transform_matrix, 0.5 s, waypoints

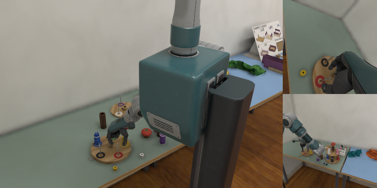R 386 -65 111, 0 0 -100, 87 48 0, 24, tips 15 19 124, 15 74 125, 6 44 74, -10 41 66, -22 40 59. Base. Camera -274 576 885, 55 -67 -50, -78 -63 -1
matrix: -0.485 0.875 -0.004 0.386 0.875 0.485 0.000 -0.065 0.002 -0.004 -1.000 0.111; gripper: 0.024; thumb: 0.015 0.019 0.124; index: 0.015 0.074 0.125; middle: 0.006 0.044 0.074; ring: -0.010 0.041 0.066; little: -0.022 0.040 0.059
base: 0.000 0.000 0.000

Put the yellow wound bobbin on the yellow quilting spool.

matrix: -0.599 0.801 -0.007 0.361 0.801 0.599 -0.003 -0.016 0.002 -0.007 -1.000 0.059; ring: -0.010 0.040 0.066; little: -0.021 0.039 0.060
